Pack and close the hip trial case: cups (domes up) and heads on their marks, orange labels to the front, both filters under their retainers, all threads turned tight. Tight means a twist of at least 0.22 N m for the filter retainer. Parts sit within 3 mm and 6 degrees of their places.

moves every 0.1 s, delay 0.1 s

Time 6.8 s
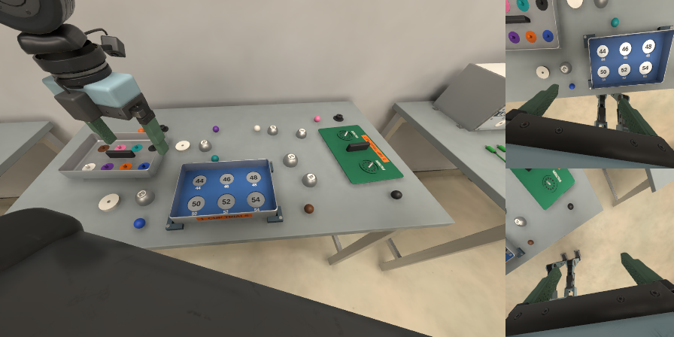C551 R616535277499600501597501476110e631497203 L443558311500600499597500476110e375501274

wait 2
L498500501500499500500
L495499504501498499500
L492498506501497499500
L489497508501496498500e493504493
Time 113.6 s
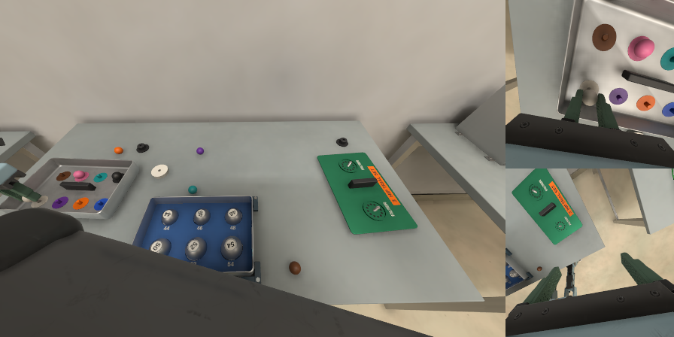C551 R616535277499600501597501476110e631497204 L341609308500600499600500500025e354531236

L500509500
L501506500
hold
hold
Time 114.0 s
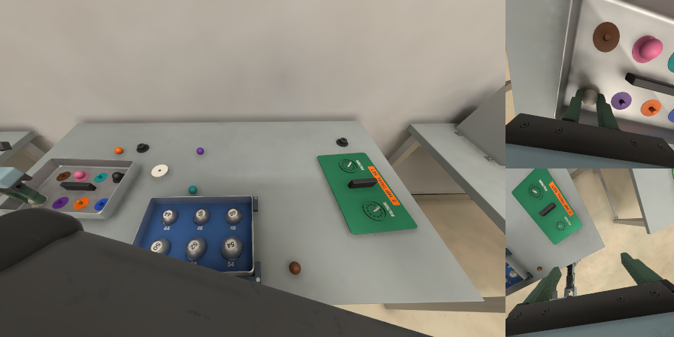C551 R616535277499600500597501476110e631497204 L341612308500600499600500500025e354532237

hold
L500500500500500499510
hold
hold
hold
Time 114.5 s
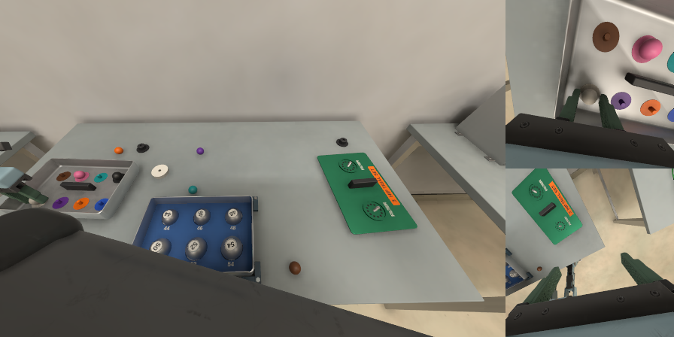C551 R616535277499600501597501476110e631497204 L341612308501600499600499500035e354532237

L500495500
L500487500
L504476506
L510466519
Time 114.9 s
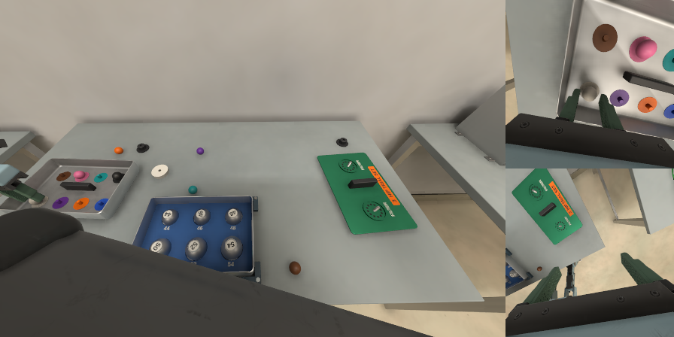C551 R616535277499600501597501476110e631497204 L341608309500600499600500500035e354531236

L518471534
L525485547
L529497555499500500503
L531500557
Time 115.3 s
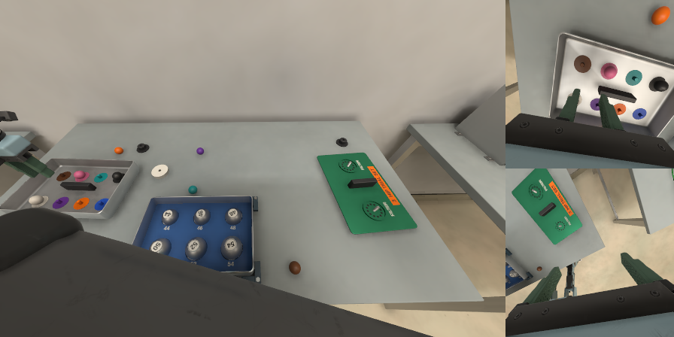C551 R616535277499600501597501476110e631497204 L349598325500600499600499500035e354534246

L531500557
L531500556
L530501555
L528502552e534510552
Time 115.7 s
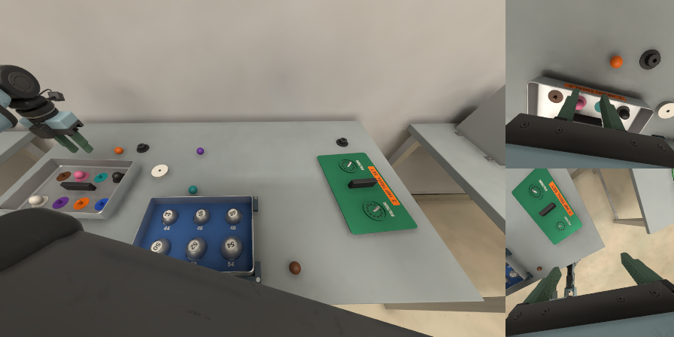C551 R616535277499600501597501476110e631497204 L362598350501600498600499500038e362545271

L522507540
L512513523
L503514508
hold
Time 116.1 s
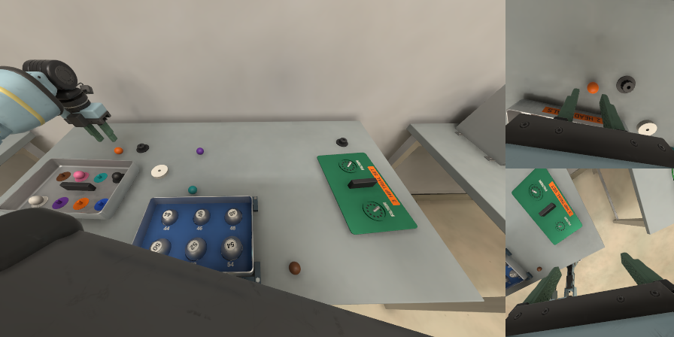C551 R616535277499600500597501476110e630497203 L370603364500600498600500500038e374549288

hold
hold
L500500500
L501503499
L503508498
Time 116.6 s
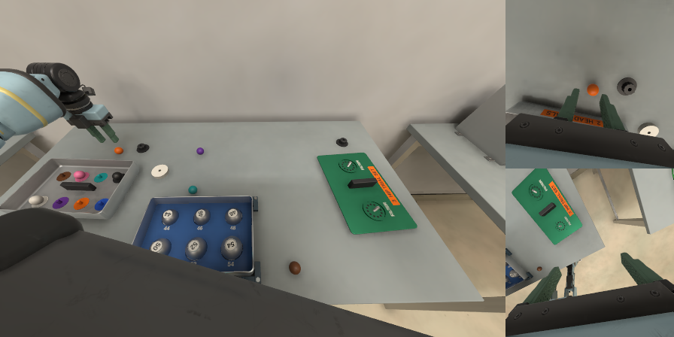C551 R616535277499600501597501476110e631497204 L370603365500600499600500500038e375549288

L505516497
L506525497
L504525498
L502518499
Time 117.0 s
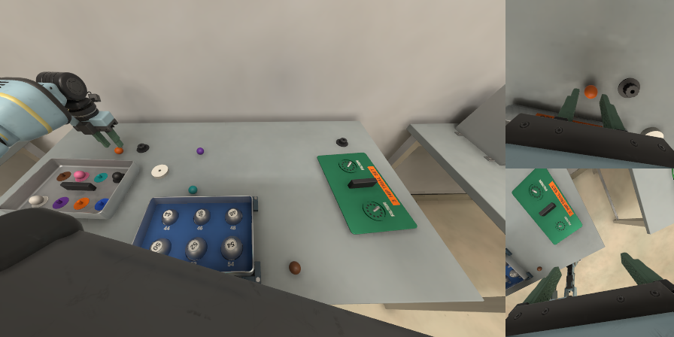C551 R616535277499600501597501476110e631497204 L372610363500600499600500500038e374552287

L501510500
hold
L500501500
L500500500500500500461
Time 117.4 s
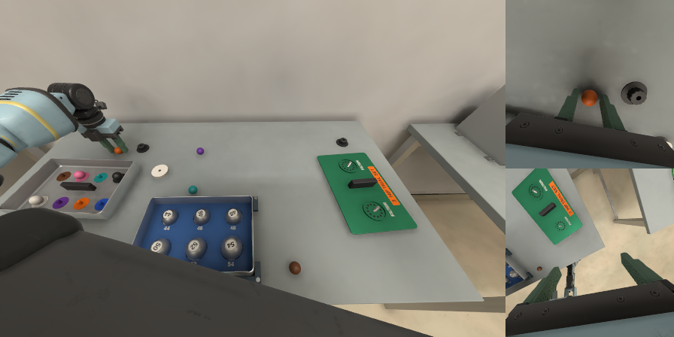C551 R616535277499600501597501476110e631497204 L373615363500600499600500500038e374554287

hold
hold
hold
hold
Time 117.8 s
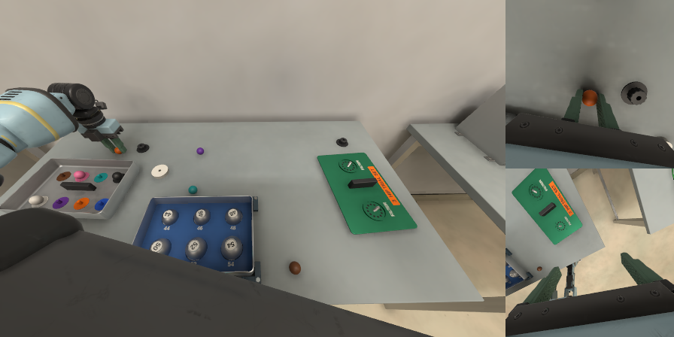C551 R616535277499600501597501476110e631497204 L373615363500600499600500500026e374554287

hold
L499493499
L499483497
L500471489
L500464478
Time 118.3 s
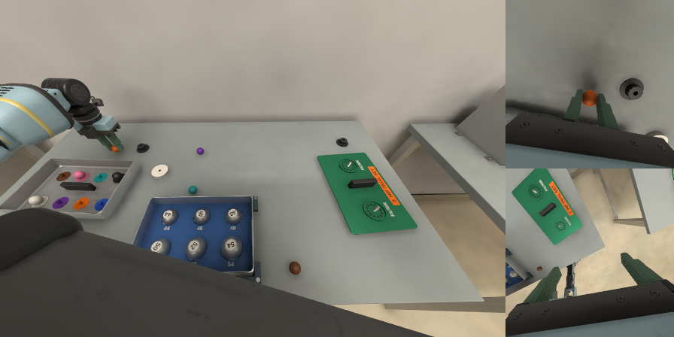C551 R616535277499600500597501476110e631497203 L373610362500600499600500500026e373553286

L499470462500500500500
L498482449
L498493443
L499499441
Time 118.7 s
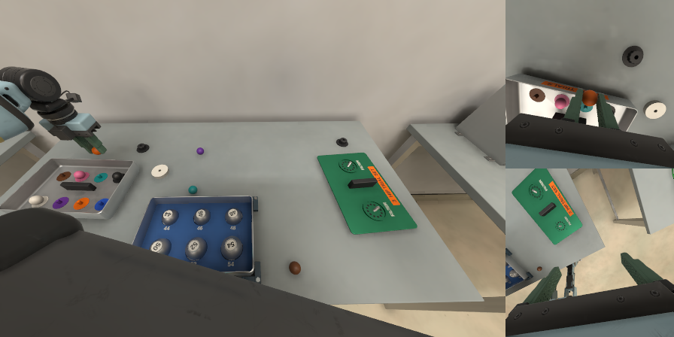C551 R616535277499600500597501476110e631497204 L372599345499600500600501500026e363546271

L500501440e481475445
L499501441e487478446
L499504445e492480449
L499507451e497480458
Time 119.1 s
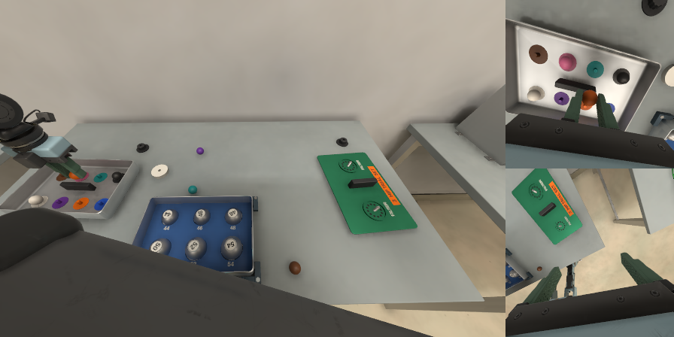C551 R616535277499600501597501476110e631497204 L372599319500600500600500500026e355535248

L500512469
L500514487500500500500
L500510497
hold
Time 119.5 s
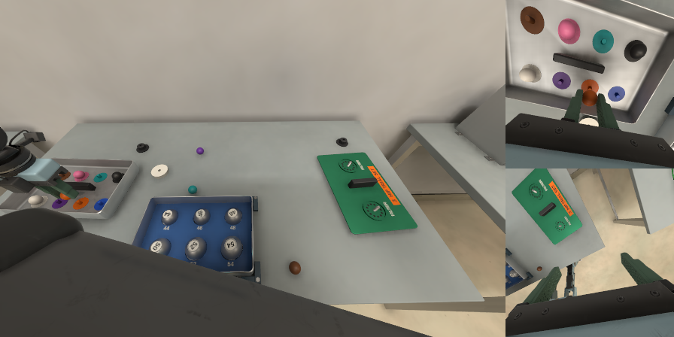C551 R616535277499600501597501476110e631497203 L372604308500600499600500499026e354529236

hold
hold
L500506500
L500512500
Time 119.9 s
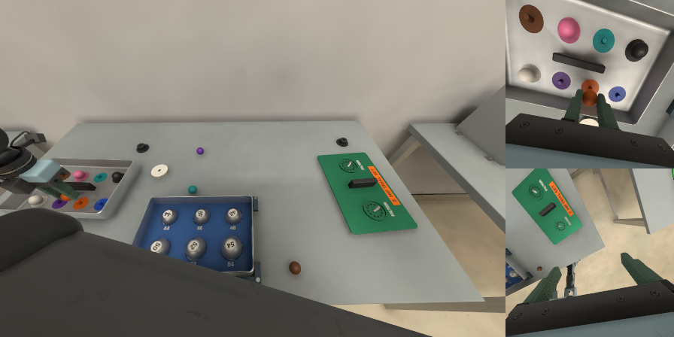C551 R616535277499600501597501476110e631497204 L372604308500600499600500500026e354529236

L500514500
L500514500
L500513500
L500510501
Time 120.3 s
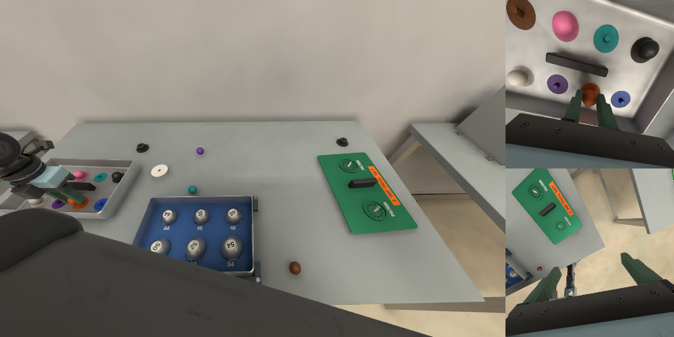C551 R616535277499600501597501476110e631497203 L372610307500600499600500500026e354530237

L500506500
hold
hold
L500501500500500500510
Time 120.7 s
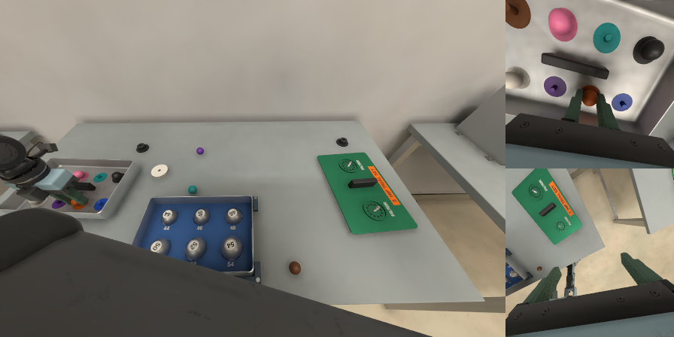C551 R616535277499600501597501476110e631497204 L372612308500600499600500500026e354530238

L500501500500500500509
hold
hold
L500495500
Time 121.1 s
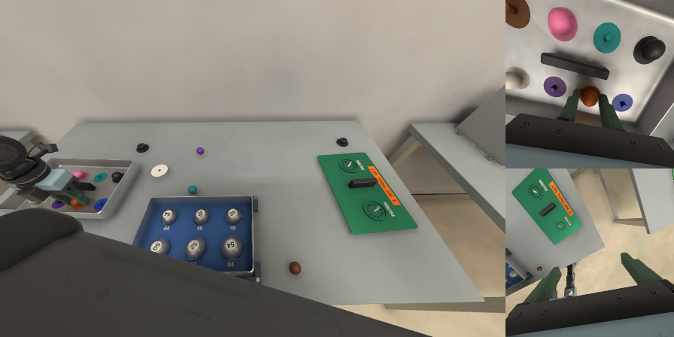C551 R616535277499600501597501476110e631497203 L372613307500600499600500500035e354530238

L500488500
L504476500
L510464500
L525466500e500502500
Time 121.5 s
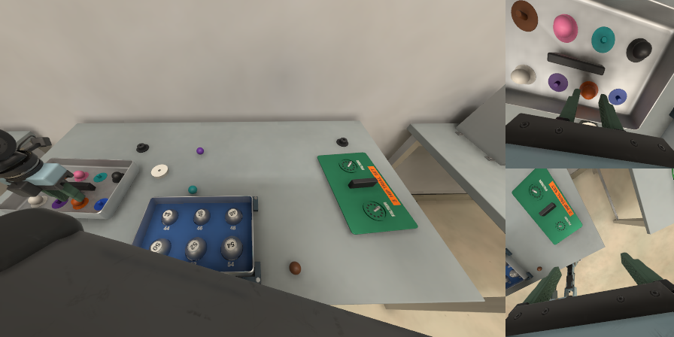C551 R616535277499600501597501476110e631497203 L373605308500600500600500500035e354529236

L544482500e500508512
L557496500499500500503e500511523
L561500499e502514531
L562501497
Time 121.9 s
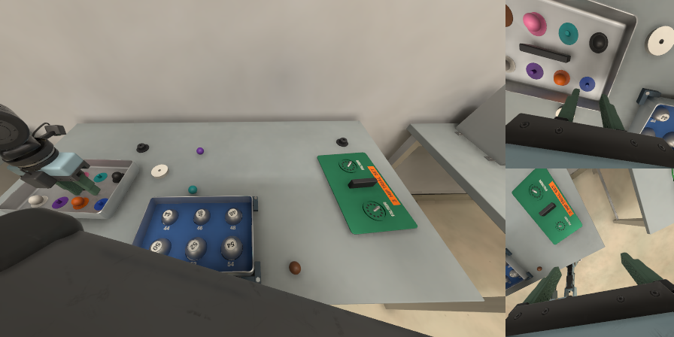C551 R616535277499600501597501476110e631497204 L393598308500600499600500500038e354532241

L561501495
L561500494
L560500493
L561500491
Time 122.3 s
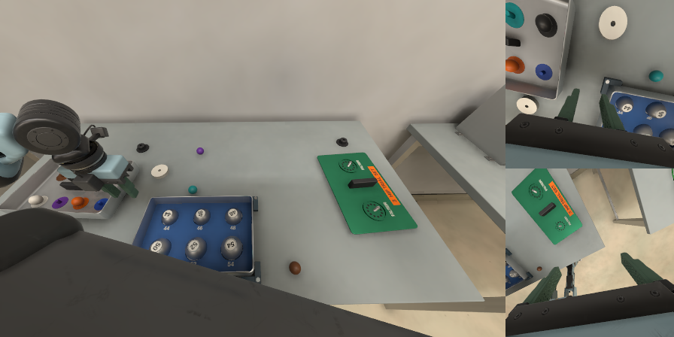C551 R616535277499600500597501476110e631497204 L416598306500600499600500499038e357539258

L560500489
L560500487500500499503e535522553
L559500486e542521552
L559500484500500500500e551519552
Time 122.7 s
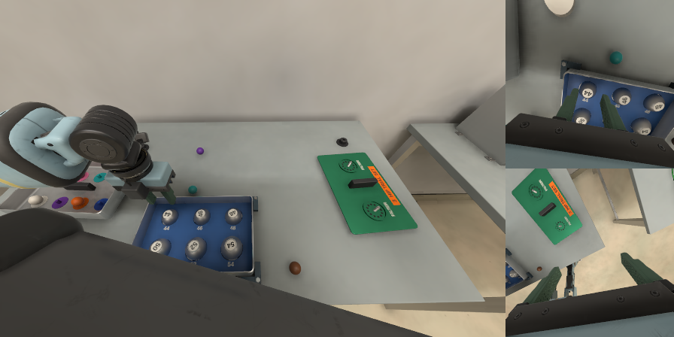C551 R616535277499600500597501476110e631497203 L446598300500600499600500499041e369550281

L559501483
L558500482e561512543
L558500479e564502538
L557500478e565490533
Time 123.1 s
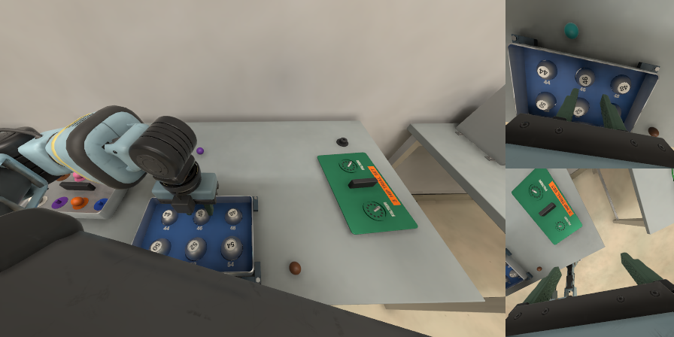C551 R616535277499600500597501476110e631497203 L471598293499600499600500499041e393558302

L557500476e569489526
L556500475e569496518
L555500474500500499500e568494511
L554500472e567487506
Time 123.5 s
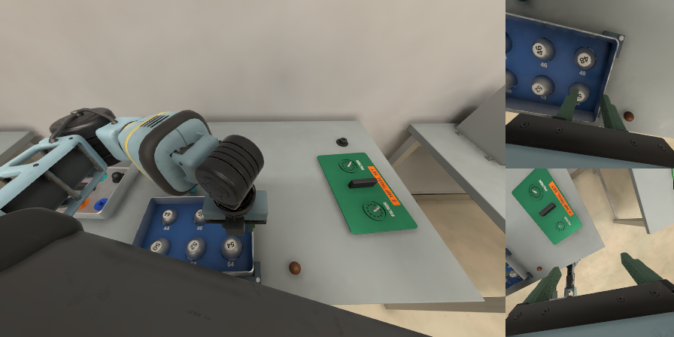C551 R616535277499600500597501476110e630497203 L493598284499600499600501500041e423555314

L554499471e567489499
L552501471e563498493
L548504472
L535508478
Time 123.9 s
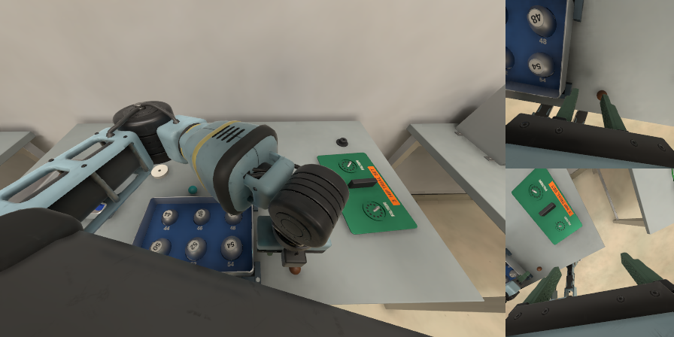C551 R616535277499600500597501476110e631497204 L516598272499600499600501500041e452551315

L518513488
L506513496
hold
hold
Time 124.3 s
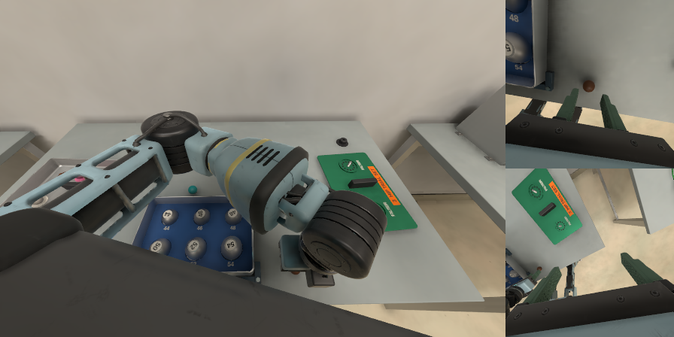C551 R616535277499600500597501476110e631497203 L526603266500600499600500500041e464554311

hold
L500506500
L499513501
L498521502
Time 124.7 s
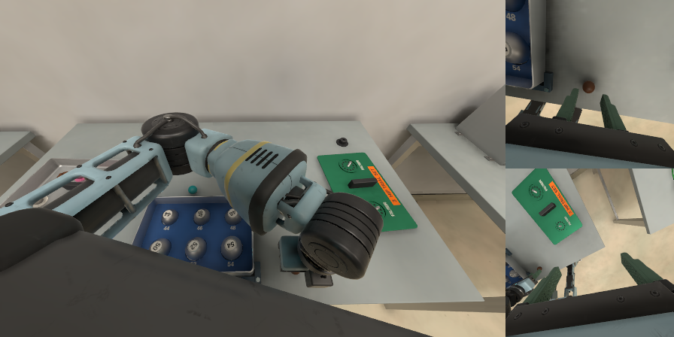C551 R616535277499600501597501476110e631497204 L526605266500600499600500500041e463555311

L498526502
L499522500
L500514500
hold
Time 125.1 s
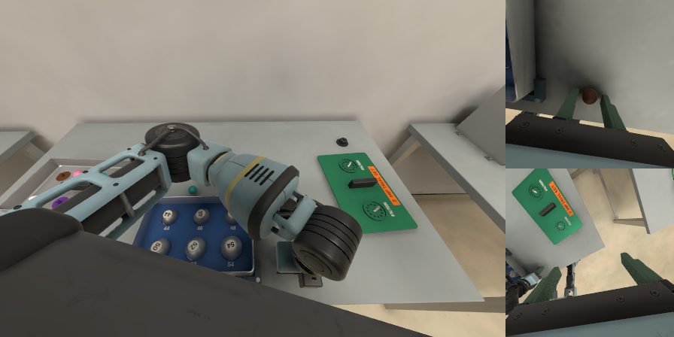C551 R616535277499600501597501476110e631497203 L526614266500600499600500499041e462560310

hold
L500500500500500500460
hold
hold
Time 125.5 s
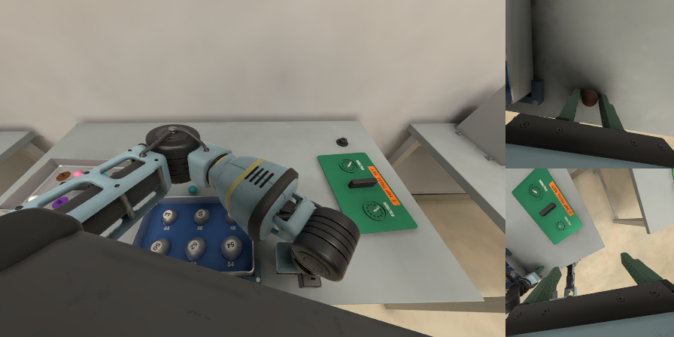C551 R616535277499600501597501476110e631497204 L526615266500600499600500499028e461561310

hold
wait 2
L500492500
L499482500
L497466501e500479505
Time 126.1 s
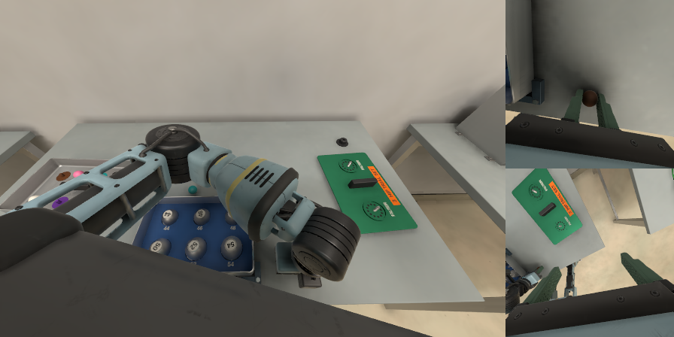C551 R616535277499600500597501476110e631497203 L526614266500600499600500499026e462561310

L493455504e496472507
L481454511
L467461519
L455477526
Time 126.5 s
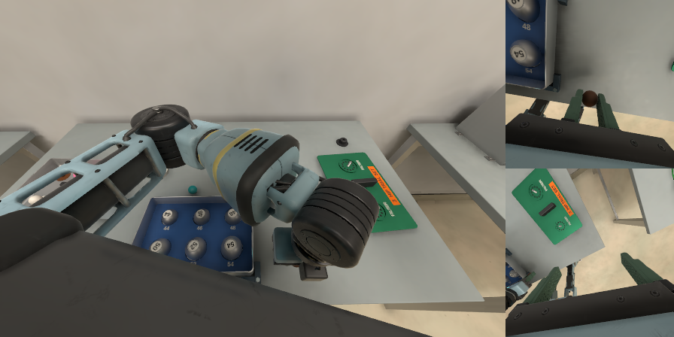C551 R616535277499600501597501476110e630497204 L521597269500600499600500499026e458550313

L449491529
L447498530
L447500529
L446500528
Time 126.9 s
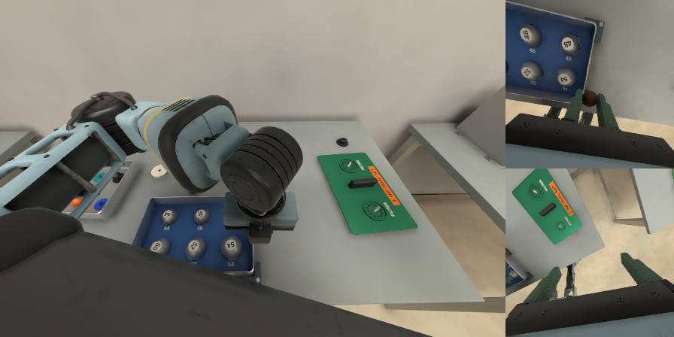C551 R616535277499600501597501476110e631497203 L501591280501600499600499499026e433548316

L446500527
L445500527
L445501526e433494470
L445500525
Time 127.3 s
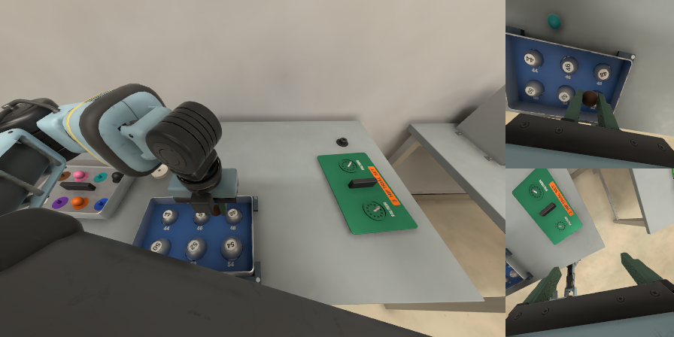C551 R616535277499600501597501476110e631497203 L477591292501600499600499499026e402548308

L443499524
L443500523
L443500522
L443500521
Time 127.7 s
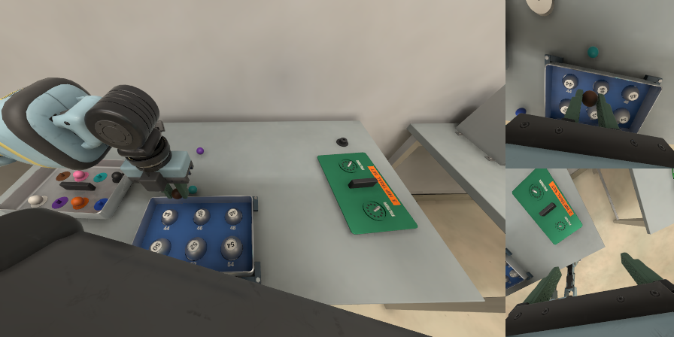C551 R616535277499600501597501476110e631497203 L452590303501600499600499499026e376546291

L443500521
L443500519
L442500518
L442500517
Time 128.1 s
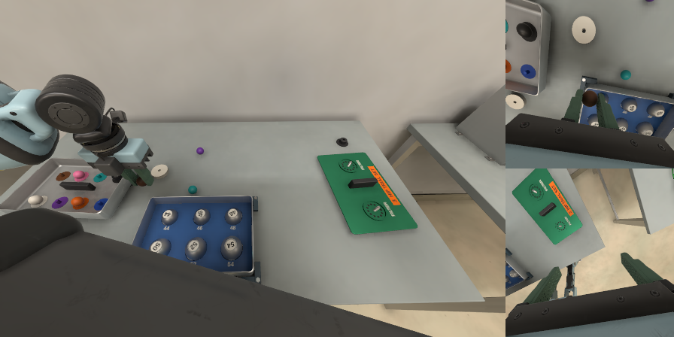C551 R616535277499600501597501476110e631497203 L427591311500600499600500500026e362542270

L442500517
L442500515
L442500514
L440500514
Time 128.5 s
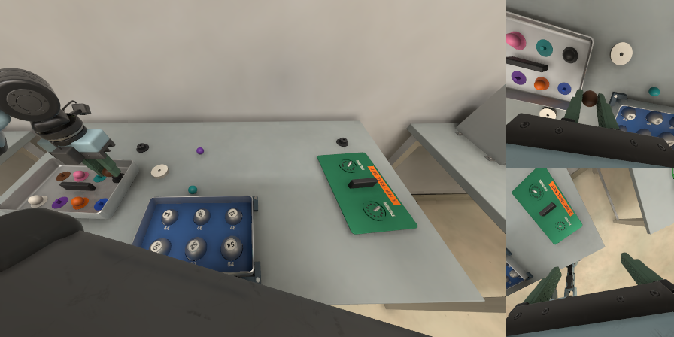C551 R616535277499600501597501476110e631497203 L401591318500600499600500500026e356539256

L441500514e496499488
L442500514e498502494
L441500514
L440500514
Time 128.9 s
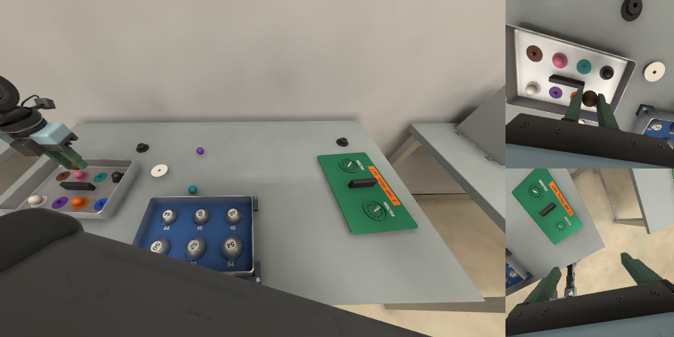C551 R616535277499600501597501476110e631497203 L375590324500600499600500500026e355538250

L442501514
L446503513
L452506512
L470511508
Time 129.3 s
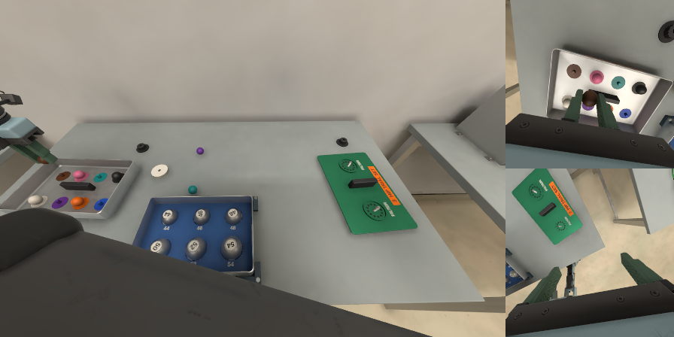C551 R616535277499600501597501476110e631497203 L350591330500600499600500500026e356538253

L487514504
L497509502
L500503501500500500500
hold
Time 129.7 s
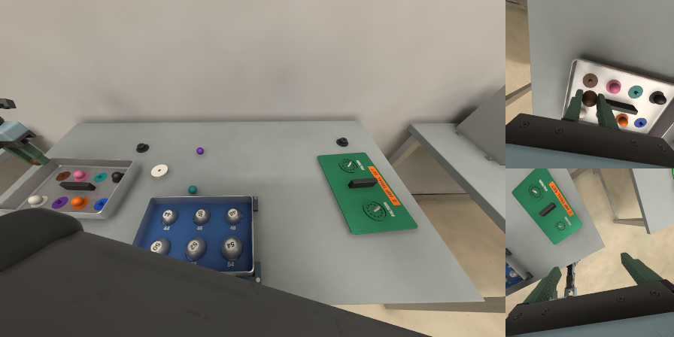C551 R616535277499600501597501476110e631497203 L341595332500600499600500500026e357539257

hold
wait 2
L502500501
hold
hold
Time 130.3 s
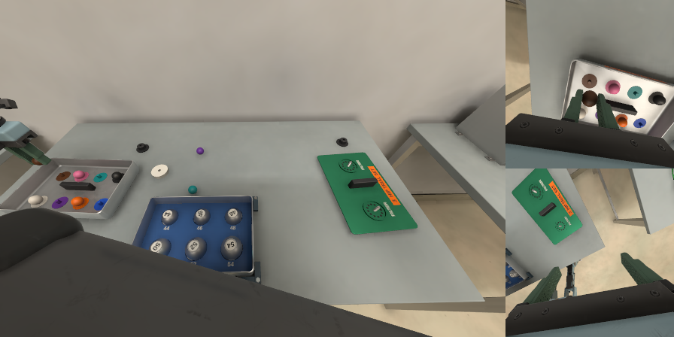C551 R616535277499600501597501476110e631497204 L341596332500600499600500500026e357539257

hold
L500506500
L499514500
L499524501
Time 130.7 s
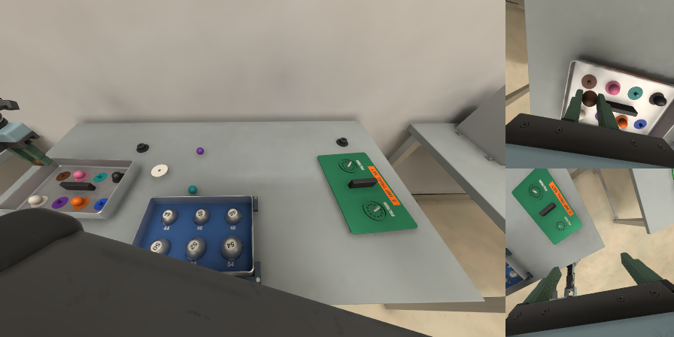C551 R616535277499600501597501476110e631497204 L341598332500600499600500500026e357540257

L500529502
L500527501
L499520500
L500514500
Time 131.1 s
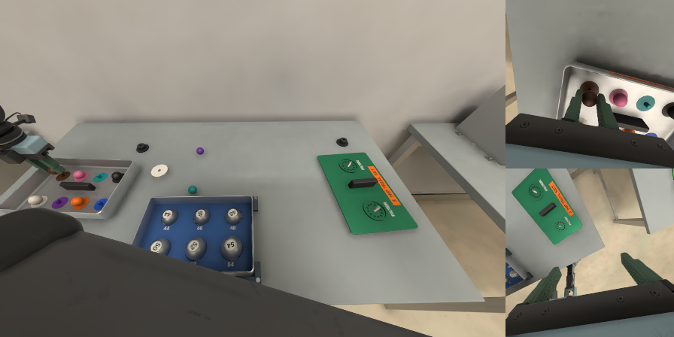C551 R616535277499600501597501476110e631497203 L341609332500600499600500500026e357541258

L500511500
hold
L500501500
hold
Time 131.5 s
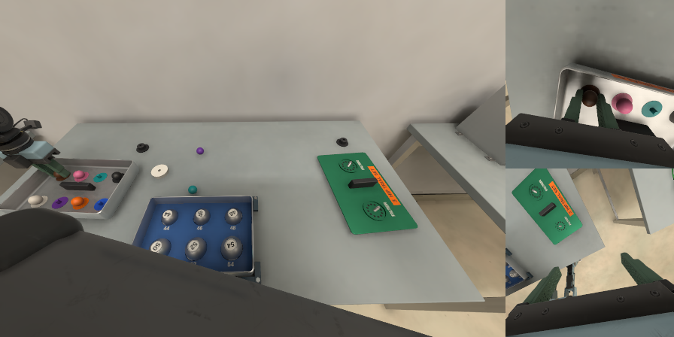C551 R616535277499600501597501476110e631497203 L341613333500600499600500500026e357542259

hold
L500500500500500500510
L500500500500500500509
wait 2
L500496500
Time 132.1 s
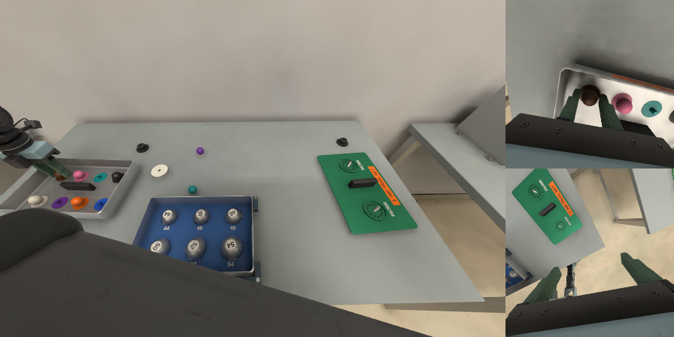C551 R616535277499600501597501476110e631497203 L341613333500600499600500500035e357542259

L500488500
L504476499
L512464498
L527466496
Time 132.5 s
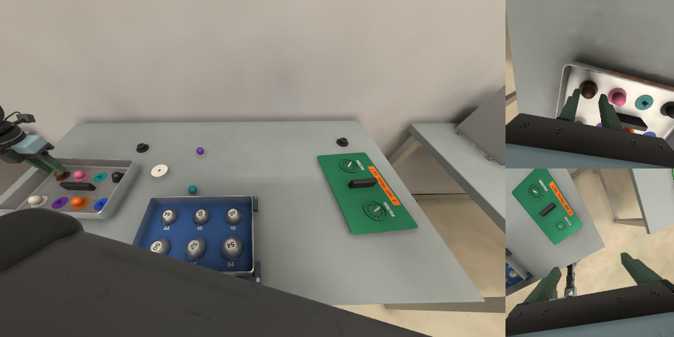C551 R616535277499600500597501476110e631497203 L342605332500600499600500500035e357541258

L546483495
L558496493
L562501492
L562501492500500500503
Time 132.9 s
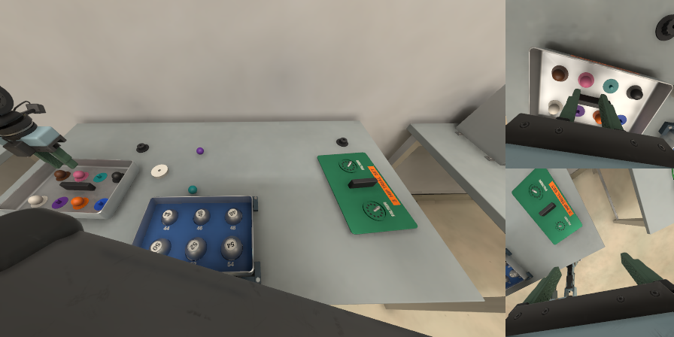C551 R616535277499600500597501476110e631497203 L363598330499600499600501499035e356538254

L563500493
L562500493
L563501492
L561501493
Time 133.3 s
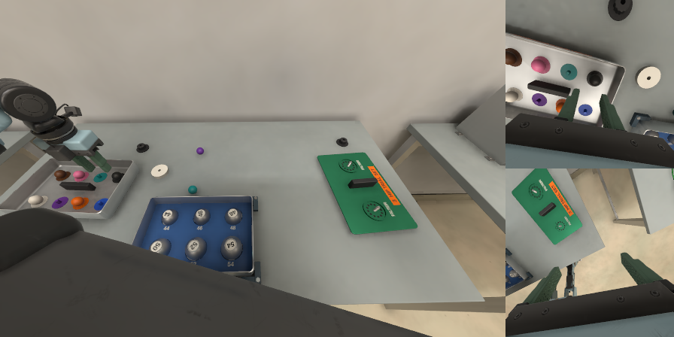C551 R616535277499600500597501476110e631497204 L390598327499600500600501499038e357539257

L562500493e510508528
L563500492e513507532
L563500492
L561500493
